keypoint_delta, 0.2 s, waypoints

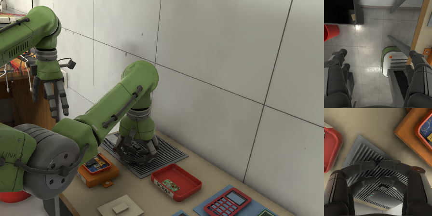R -28 455 664, 2 99 12, -99 0 16, 7, tips 18 -12 130, 18 11 130, -18 11 130, -18 -12 130. L -322 379 818, 0 100 0, 68 0 -73, 126, tips 18 74 147, 18 -74 147, -18 -74 147, -18 74 147. Base. Camera 1205, 4 40 92, 99 -10 0

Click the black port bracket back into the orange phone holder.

R500500500493500501507500499t500505500i500495500m500495500r500505500 L500500500 B500500500
